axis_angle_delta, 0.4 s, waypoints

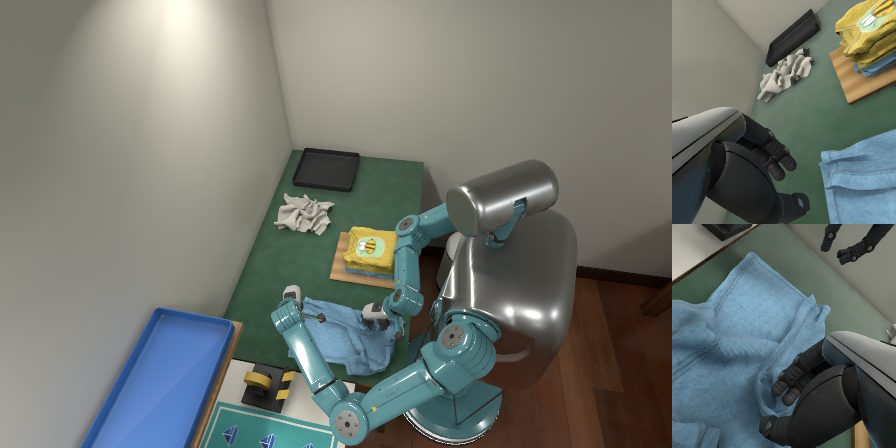R 305 127 53, -14 0 -99, 99 3 -14, 22, tips 15 28 124, 21 65 125, 4 66 125. L 548 197 122, 4 -6 -100, -60 80 -7, 25, tips 15 -27 124, 21 -67 126, 4 -67 125. Base. Camera 168 592 1195, 30 -54 -78, -90 -42 -5

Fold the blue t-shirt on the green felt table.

right position: -0.2 0.0 -2.0; rotation: 0.01 0.46 -0.89 2.2; gripper: 2.2; thumb: 0.0 0.0 0.0; index: 0.0 0.0 0.0; middle: 0.0 0.0 0.0
left position: 0.0 0.0 0.0; gripper: 2.6; thumb: 0.0 0.0 0.0; index: 0.0 0.0 0.0; middle: 0.0 0.1 0.0
base: 0.0 0.0 0.0
